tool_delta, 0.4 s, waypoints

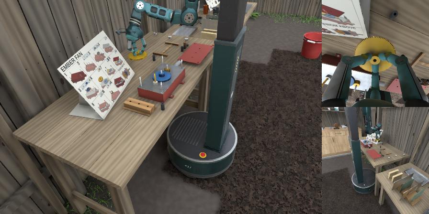R -176 593 1220, 1 100 1, 62 -1 78, 19, tips 0 -18 152, 15 9 152, -16 9 152. Base. Camera 1543, -4 64 77, 100 6 0

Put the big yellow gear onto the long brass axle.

R373434464501500474485t500512495i487491493m512492494 B500500500
